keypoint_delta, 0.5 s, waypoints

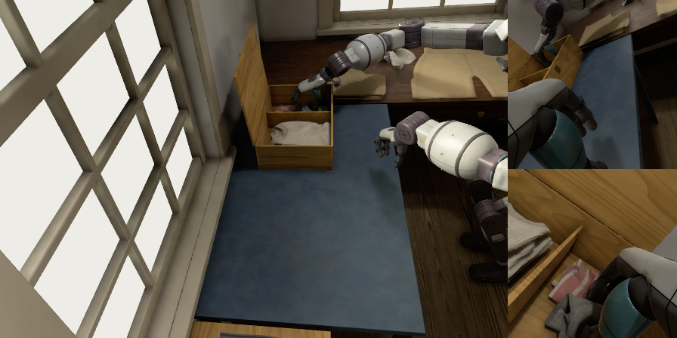R 116 1103 1608, -14 99 2, -98 -14 13, 39, tips 21 29 153, 30 88 154, 6 88 154. L 388 1047 1150, 0 100 0, 35 0 -94, 50, tips 21 -23 153, 30 -94 154, 5 -93 154. Base. Camera 1156, -8 67 74, 99 11 0

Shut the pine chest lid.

R464422505568488491537516495t500492500i500506500m500507500 L500500500502500496498500504t500500500i500500500 B500500500
